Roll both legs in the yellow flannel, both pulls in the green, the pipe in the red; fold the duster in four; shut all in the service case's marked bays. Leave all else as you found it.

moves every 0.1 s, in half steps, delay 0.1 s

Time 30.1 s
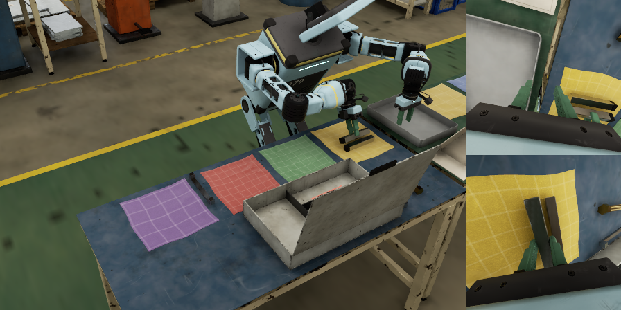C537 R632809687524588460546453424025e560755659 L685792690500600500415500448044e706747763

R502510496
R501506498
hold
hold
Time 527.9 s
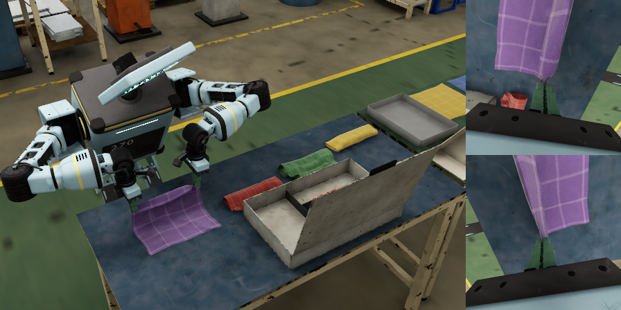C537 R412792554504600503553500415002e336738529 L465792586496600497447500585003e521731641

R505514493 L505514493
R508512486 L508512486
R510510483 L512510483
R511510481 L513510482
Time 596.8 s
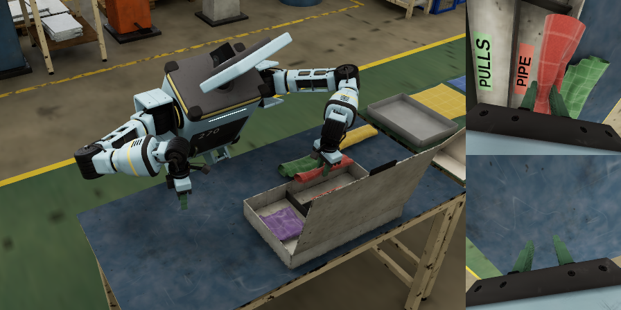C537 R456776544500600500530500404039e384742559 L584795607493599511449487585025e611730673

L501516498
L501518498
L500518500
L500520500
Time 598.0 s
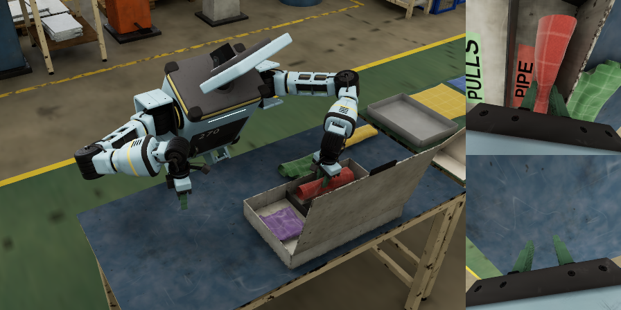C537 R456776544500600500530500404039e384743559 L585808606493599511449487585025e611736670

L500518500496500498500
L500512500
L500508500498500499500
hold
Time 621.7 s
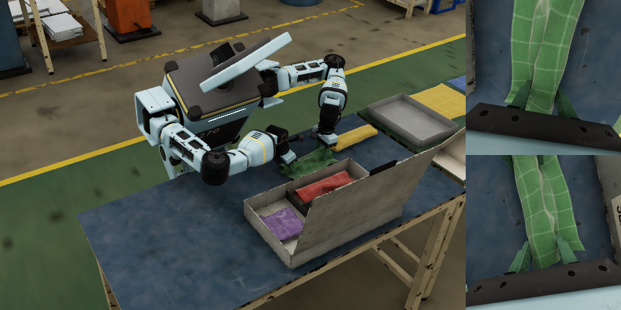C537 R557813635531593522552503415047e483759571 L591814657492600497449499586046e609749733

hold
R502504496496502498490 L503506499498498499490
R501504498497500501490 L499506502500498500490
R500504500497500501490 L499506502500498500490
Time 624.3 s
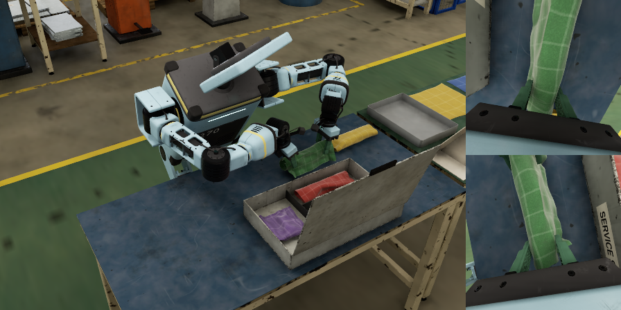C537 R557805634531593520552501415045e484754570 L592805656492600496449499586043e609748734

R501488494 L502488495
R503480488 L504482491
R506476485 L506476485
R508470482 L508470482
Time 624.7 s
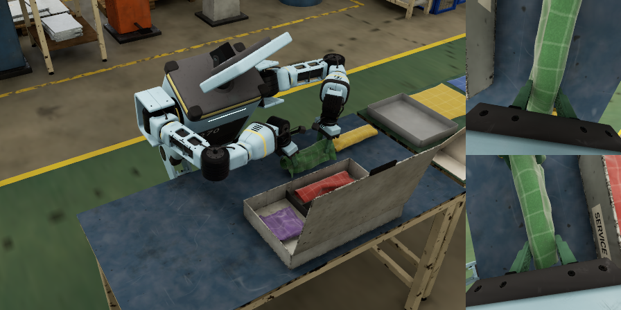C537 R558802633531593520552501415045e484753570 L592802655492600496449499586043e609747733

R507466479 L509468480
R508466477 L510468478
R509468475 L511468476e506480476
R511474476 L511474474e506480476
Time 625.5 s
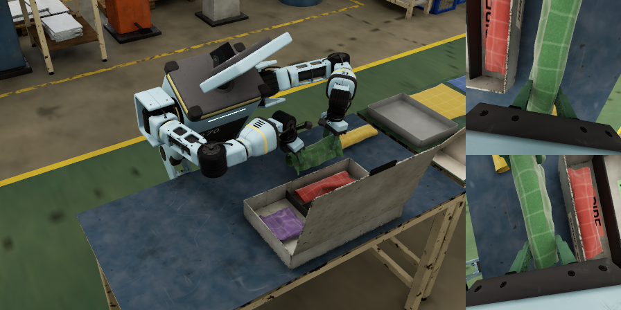C537 R562791623531593521552502414045e482748568 L596791645492600496450499587043e613741723

R512490468 L512492468e507490470
R512490468 L512492468e506488472
R513490466498502499500 L513492466e505486469
R514492464 L514492464e504482467
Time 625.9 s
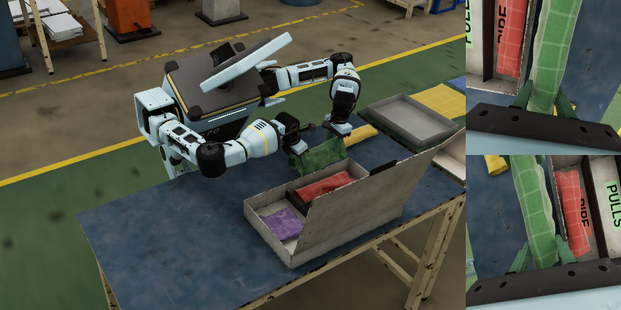C537 R564789616531593520551501414044e481747567 L599789638492600496450499587042e614738717

R514494464499502497490 L514494464501500498490e505486469
R514494464499504497490 L514494464500500500490
R514494464498504499490 L512496464500500500490
R513494466 L513496466
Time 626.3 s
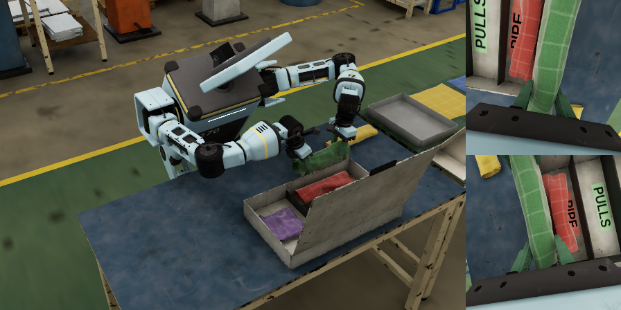C537 R567788608532593519550501414042e480747566 L602788629492600496450500587041e615734707

R514498469 L512498468
R515500467 L513500466
R515500467499504497500e500494500 L513500466500500500500
R514502469 L511500465
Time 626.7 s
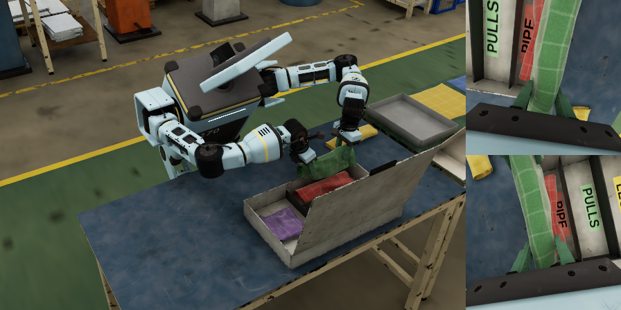C537 R570787601532593519550501413042e480747566 L605788623492600496451500587041e615733702

R513502466 L511502465
R515504467 L510506467500500500500
R515504467 L512506468
R514506469498504499500 L512506468
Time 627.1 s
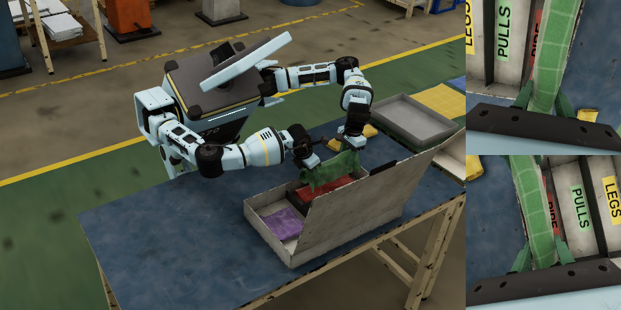C537 R573788593532593519550501413042e480748567 L608788614492600496451500587041e615732693

R514506469 L510506467
R513508471 L509508469e495494472
R512508473 L509508471
R513506475 L510506474500500500500
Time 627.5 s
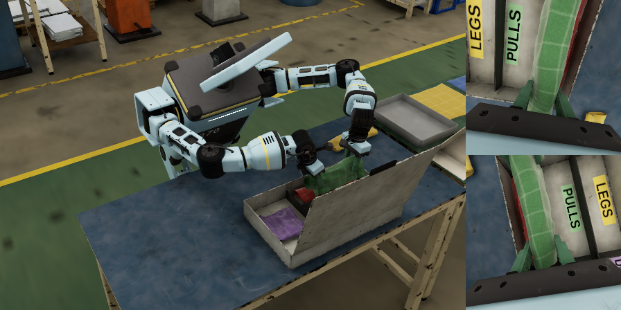C537 R575790587532593519549501413042e481749568 L611790609492600496452500587041e615732688

R512506477 L509506475
R512510479 L508510477
R512510479 L508510477
R513512480e509498509 L510512478
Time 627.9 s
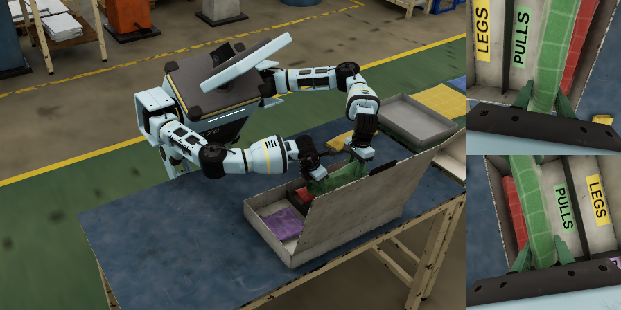C537 R577792582532593519549501413042e483750569 L613792603492600496452500588041e614733682

R513514480 L509514480
R513516482 L507516479
R510518483 L506516481
R511516485 L505516483
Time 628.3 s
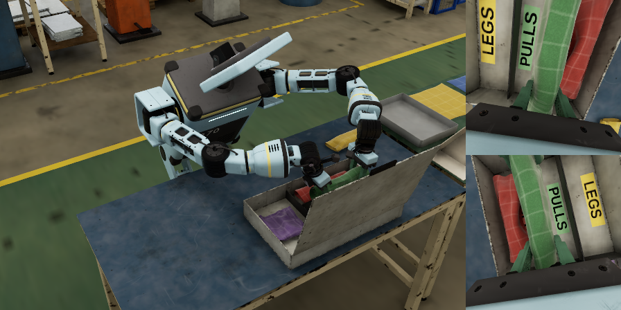C537 R580795578532593519549501413042e485750571 L615795599492600496452500588041e613734677

R510512487 L504512486
R508508492 L502508490
R504506495498504499500 L501506494
L497502497500500500500
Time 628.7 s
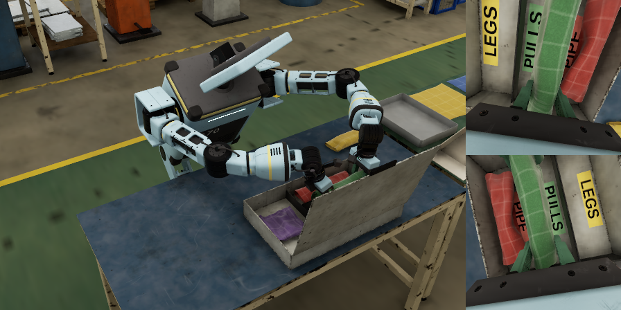C537 R581798575533593519549500413042e486752573 L617798596492600496452500588041e612735674

L496500498
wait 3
R504504502 L498504499
R504508500 L498508499
R504514500 L498514499
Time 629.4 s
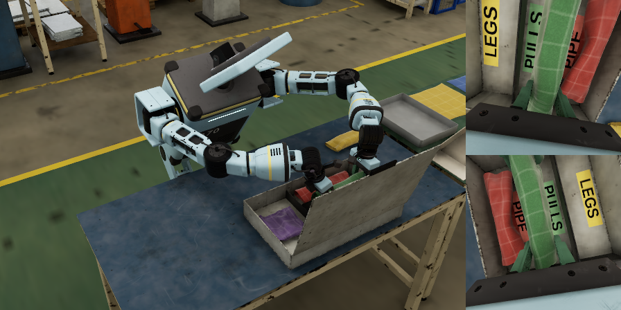C537 R581799575533593518548500412042e487753573 L617799596492600496452500588041e612736673

R503518499 L496518498
R503520499 L497520497500500500500e498502495
R504518500 L499518497
R505514498 L499514497
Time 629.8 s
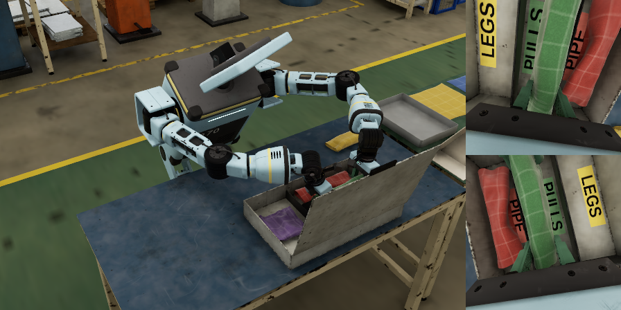C537 R581803574533593518548500412042e487755573 L617803595493600496452500588041e612737672

R506510496 L500510496
R507508494 L501508494
R507506494 L501506494
R507506494 L501506492
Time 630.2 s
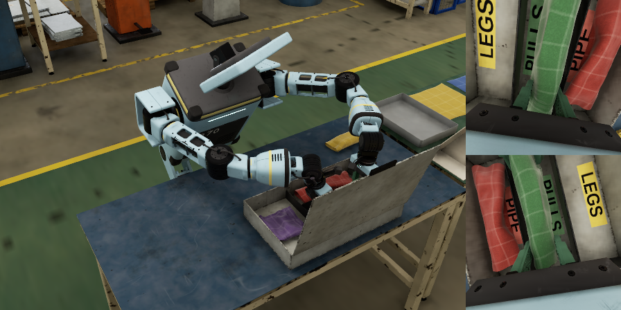C537 R582805573533593518548500413042e488756574 L618805594493600496452500588041e612738671

R508506492 L501506492
R510506493 L501506492
R509506495 L501506494
R506506496 L500506496
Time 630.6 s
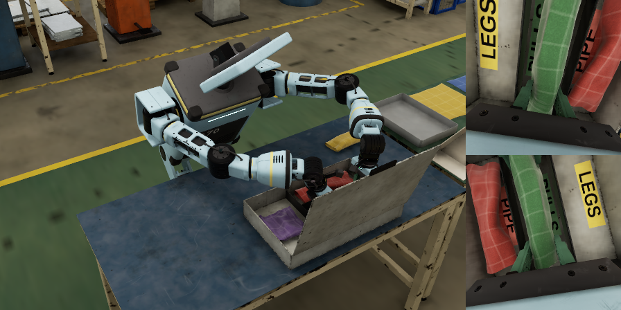C537 R583806571533593518548500413042e490756576 L619806592493600496452500588041e611739669

R505506498 L497506497
R504506500 L497506497
R504508502 L496508498
R504510502 L496510498
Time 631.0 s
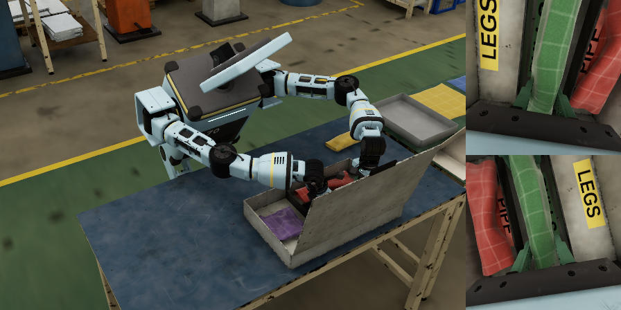C537 R584808571532593518548500413042e490757578 L619808592493600496452500588041e611740668

R504510502 L496510500
R504510502 L496510500
R504508502 L496508500
R504506502 L496506498
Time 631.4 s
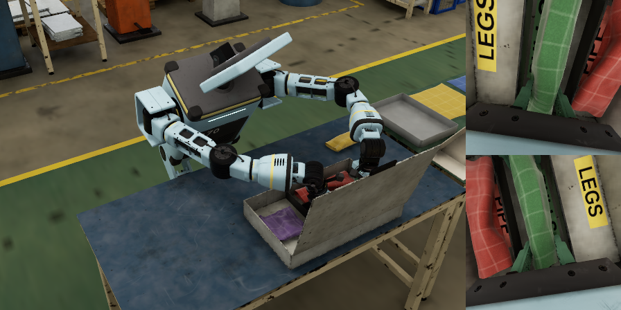C537 R584810571533593518548500413042e491758578 L620810592493600496452500588041e611741668

R504504502 L496504500
hold
hold
hold
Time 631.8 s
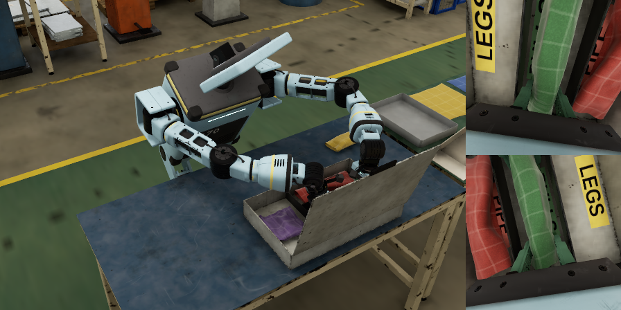C537 R584811570532593518548500413042e491758578 L620811592493600496452500588041e611742668

R504504502 L496502498
hold
L497502501
R504506502 L497504501
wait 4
R503506503
R503506503500500500510 L496502500500500500510
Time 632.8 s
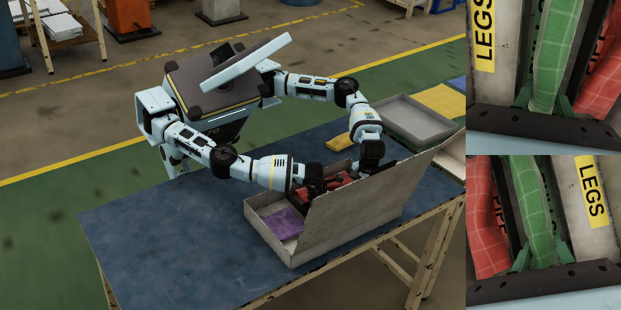C537 R584811571533593518548500412042e491758578 L620812592493600496452500588041e611742668

hold
R501508503500502500507
L501500503500498500497
R499500502
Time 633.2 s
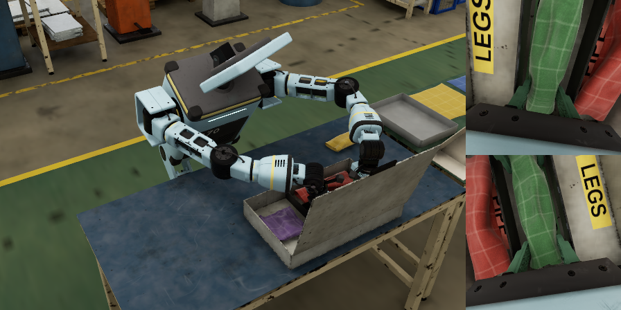C537 R584812571533593518548500412049e491759578 L619812592492600496452500588048e611742668

R498498504500500500504 L498500504500500500505
R498498504500500500505 L498500504500500500507
hold
R499500502 L499500502
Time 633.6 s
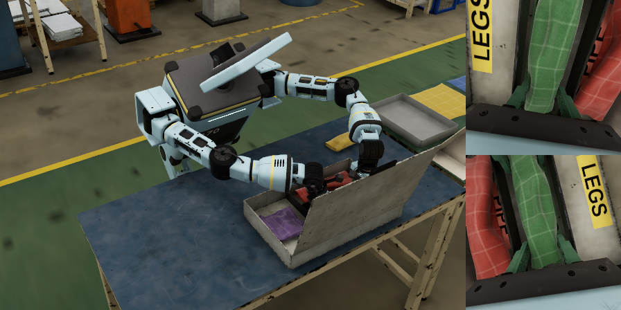C537 R584812572533593518548500412054e490759578 L619812592492600496452500587055e611742669

hold
R500498500 L500498500
R500496500 L500494500
R499492502 L500492500
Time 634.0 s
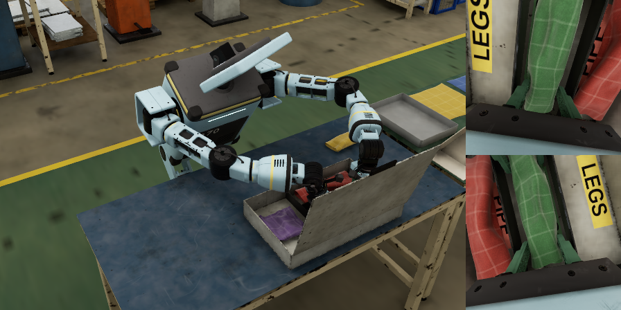C537 R584811572533593518548500412054e490759578 L619811592493600496452500587055e612742669

R499488502 L499488502
R500482500 L499484502
R500480500 L499480502e499482502
R497478501500500500503 L499478502e499484502
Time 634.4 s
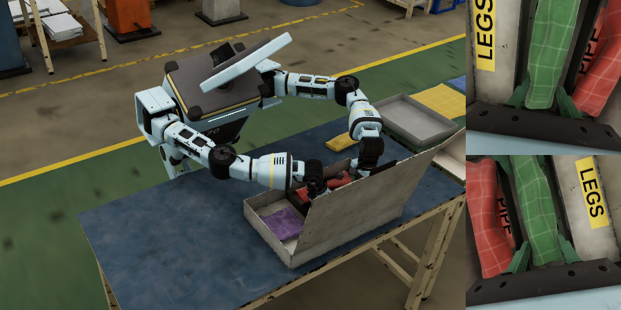C537 R584808572533593518548500412054e490757577 L619808593492600496452500587055e612740670

R497476501 L499476502e501486503
R499474502 L499476502500500500503e500490500
R499472502 L500472500
R500468500e499476497 L500466500
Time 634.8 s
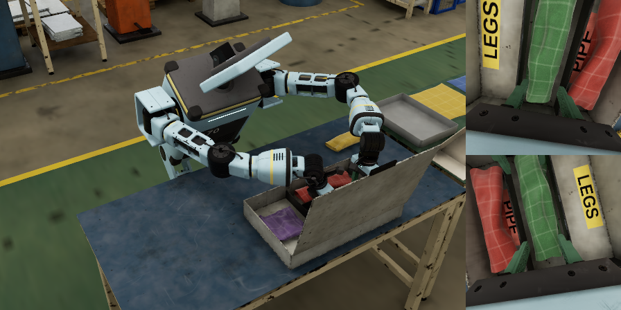C537 R583803572533593518548500412057e489755576 L618803593492600495452500588058e611738670

R500462500 L499462502
R499462502500498500503 L499462502
R499470502 L499468502
R499478502 L497478501502500501503
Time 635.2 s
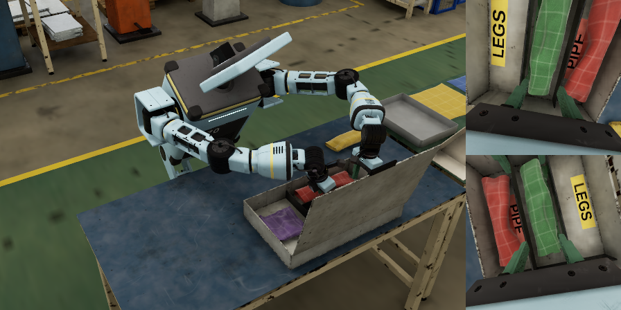C537 R583795572533593518549500413060e489750576 L618794593493600495452500588058e611734671

R500488500 L498490499
hold
hold
hold
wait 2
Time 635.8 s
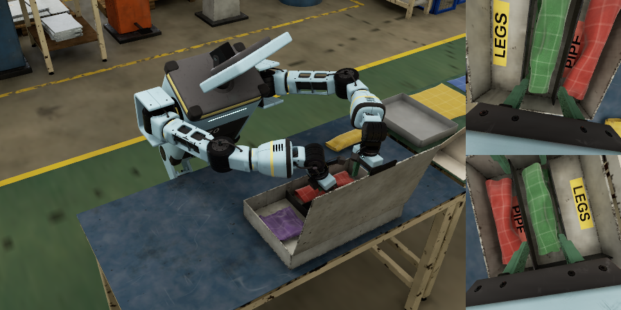C537 R583793572533593518549500413060e489749576 L618793593492600496452500588061e611734671

R493496501 L501496507
R484492502499502502497 L502492516501500498503
R472484503 L504486526501498498500
R463478505498500504495 L506484536501496498504
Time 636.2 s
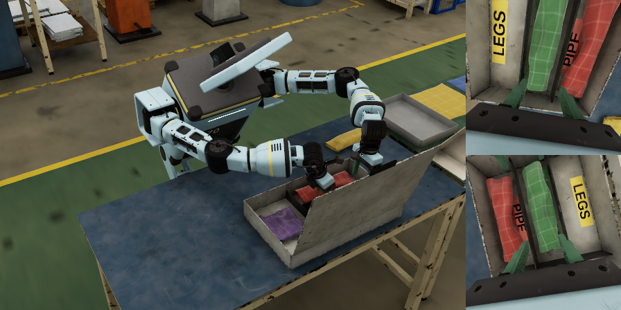C537 R580791573532593517548500412057e486748572 L618791596493600496451500587064e612733674

R453474508498500505500 L508480547502496496500
R446474509498502505497 L509478554502496496503e510488552
R440472506498502505500e454478464 L509480559502496496500e506488555
R439472504497502507500 L509480559501496498500e507492558
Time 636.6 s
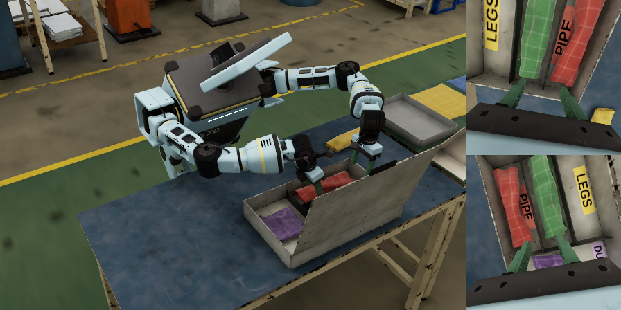C537 R570786574529594515547499412051e479746566 L620788606495600497449500586068e614731682

R439478504499502508500 L511484559503496499500
R439482504499502508500 L511490559503498499503
R436488500497502507500 L508498561503498499500
R435488498497502507500 L507500562501498498500
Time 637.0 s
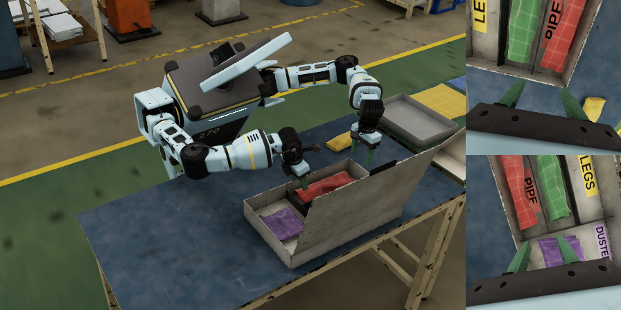C537 R557781575525596512545500411051e469742559 L622785619497600498447500585071e615731695

R433490494499504508500 L510500566501498498500
R429490493498504510500 L512502571501498498504
R423490492495504511500e444486479 L512504577
R419490490495506511500e443484481 L511504579503500499500
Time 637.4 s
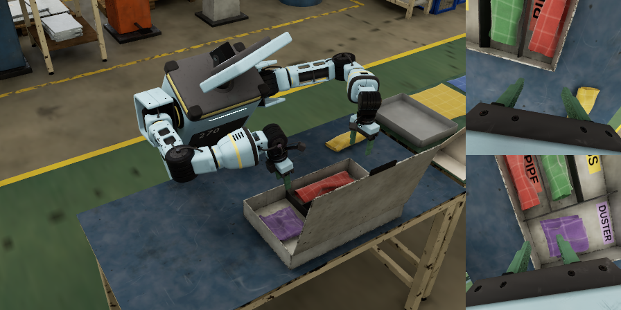C537 R539779573518598508542500409051e455740553 L624785636498600498446501584075e615736713

R415492489498508510500e436484482 L512504582
R414492486498506510500 L513506580503498499503
R414492486495506511500 L511506579
R412496485497506512500 L511508579
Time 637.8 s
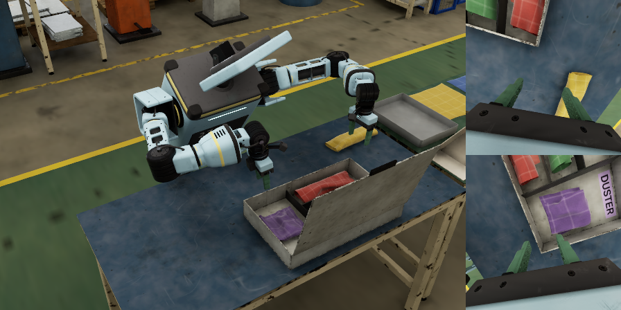C537 R523777571513599505538500408051e444737550 L626786652499600499445500583078e612740725

R412494485497506512500 L512506577
R413494483498506510500 L510508572
R416494482496506509500 L508508565
R418494483497506507500e431492502 L506508560501500498500e487514525
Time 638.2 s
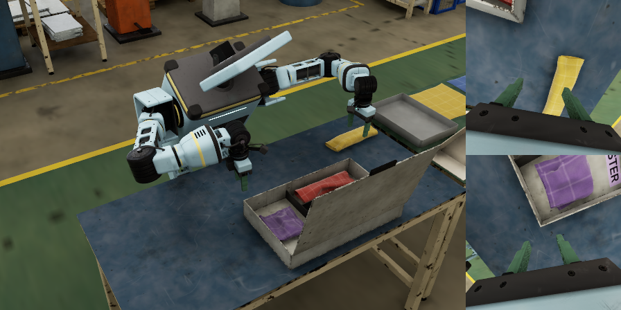C537 R503776567505600502534500406051e429737548 L628788669499600499445500583078e606747739

R422496483499506508500e431492507 L505510553e473524536
R427496483499504506500 L504510545e476522533
R433496483498502504500 L503510538e479514528
R439498484 L501514533
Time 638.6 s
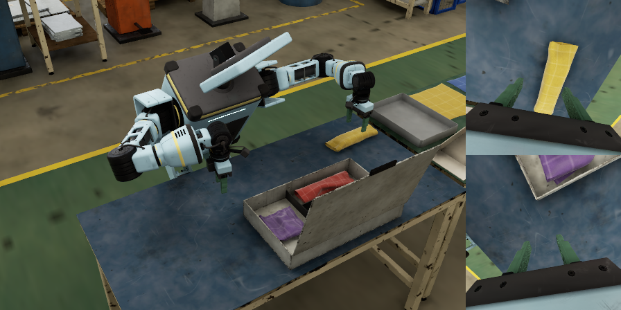C537 R485775563501600500530500405051e410736550 L630790681500600500445500583078e599753749

R440500482 L500520530
R443500481 L500524530
R443500481499500502500 L500526529
R445500482 L502526525
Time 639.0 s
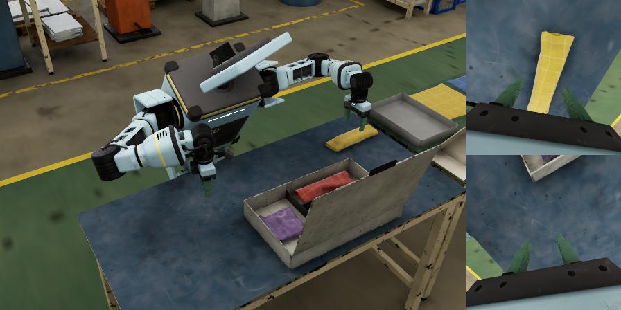C537 R472775559501600500530500405051e397739553 L629795687500600500445500583078e595755754

R449500482 L501524522
R455500484 L499522517
R467500490 L499516513
R479500493 L499510508
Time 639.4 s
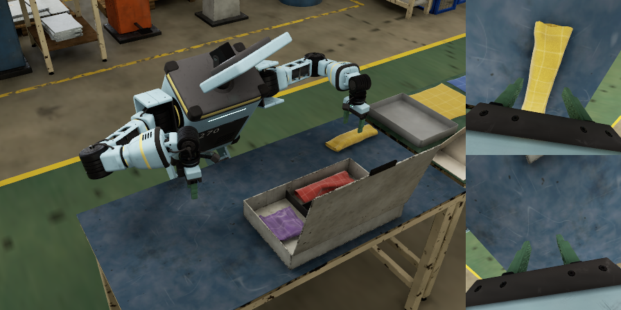C537 R462775556500600500530500405051e388740557 L629800691500600500445500583078e592756757

L500506504
R496502498
hold
R500500500
